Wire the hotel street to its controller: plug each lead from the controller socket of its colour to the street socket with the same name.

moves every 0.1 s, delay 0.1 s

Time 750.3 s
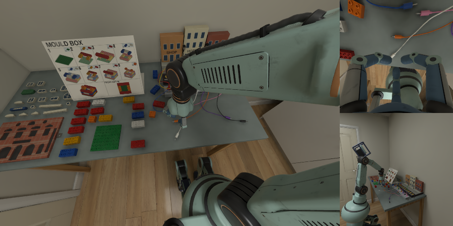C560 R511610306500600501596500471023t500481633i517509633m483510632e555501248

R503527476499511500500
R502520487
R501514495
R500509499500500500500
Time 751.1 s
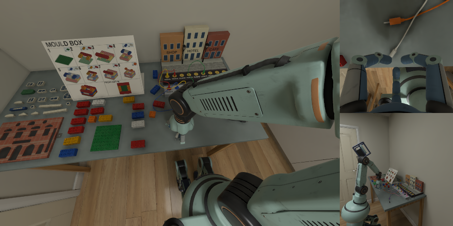C560 R512623297500600500591500458023t500481633i517509633m483510632e555502249

R499515502500502500500
R499519503500503500500
R500519502
R500517501500501500500
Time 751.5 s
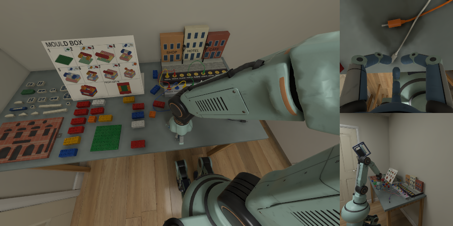C560 R512629298500600500589500455023t500481633i517509633m483510632e552502253

R500516500
R500513500
R500510500
R500505500
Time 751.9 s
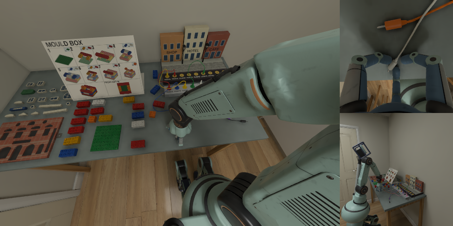C560 R512635298500600500589500455023t500481633i517509633m483510632e548504258

hold
hold
Rt500505500i496498500m504498500
hold
Rt500505500i496498500m504498500
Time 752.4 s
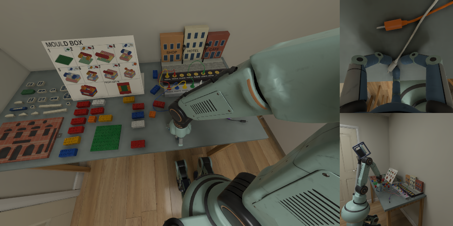C560 R512636298500600500589500455021t500482632i516509632m483509632e547504259

Rt500499500i499500500m501500500
Rt500502499i497498498m503498498
Rt500504497i494496496m506496496
R500499500i493496496m507496496
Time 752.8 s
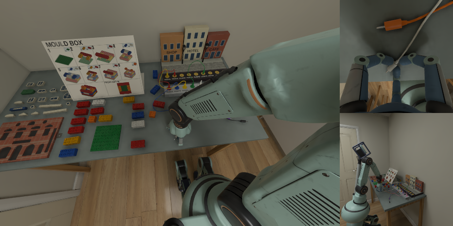C560 R512636298500600500589500455015t500485632i513508632m486508632e547504259

R500494500t500505498
R500490500
R500487500t500505498m503496497
R500486500t500503499i500500501m501497499
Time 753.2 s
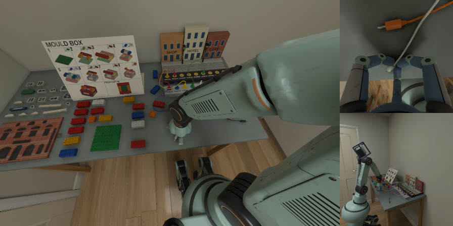C560 R512634298500600500589500455006t500487631i507505629m491508630e549503257

R500484500t500502500i502501502m499498501
R500487500
hold
R500499500i501499501
